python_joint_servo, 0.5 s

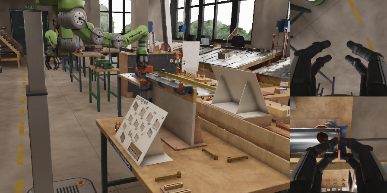R joints -30 56 13 38 129 137 68, 611 114 396, -1 1 -100, -1 100 1, 0, tips 19 -5 146, 18 7 146, -18 6 146, -18 -6 145. L joints 97 -23 85 52 116 152 -16, 32 591 351, 0 0 -100, -82 57 0, 33, tips 19 24 146, 18 -25 147, -18 -24 147, -18 24 147. Torso joints 826. Base. Camera -164 -1776 647, 38 90 -22, 92 -39 2
right.servo_j([-0.523, 0.985, 0.219, 0.670, 2.256, 2.386, 1.189])
right.gripper.move(0.000)
right.move_thumb(0.019, -0.005, 0.146)
right.move_index(0.018, 0.007, 0.146)
right.move_middle(-0.018, 0.006, 0.146)
right.move_ring(-0.018, -0.006, 0.145)
left.servo_j([1.697, -0.395, 1.486, 0.904, 2.031, 2.653, -0.274])
left.gripper.move(0.033)
left.move_thumb(0.019, 0.024, 0.146)
left.move_index(0.018, -0.025, 0.147)
left.move_middle(-0.018, -0.024, 0.147)
left.move_ring(-0.018, 0.024, 0.147)
torso.move(0.826)
base.move(0.000, 0.000, 0.000)

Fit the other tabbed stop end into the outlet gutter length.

right.servo_j([-0.523, 0.972, 0.194, 0.691, 2.290, 2.340, 1.221])
right.move_thumb(0.018, 0.030, 0.120)
right.move_index(0.018, -0.041, 0.101)
right.move_middle(-0.018, -0.042, 0.104)
right.move_ring(-0.018, 0.039, 0.104)
left.servo_j([1.696, -0.394, 1.486, 0.903, 2.030, 2.653, -0.274])
left.move_index(0.018, -0.026, 0.147)
left.move_middle(-0.018, -0.023, 0.146)
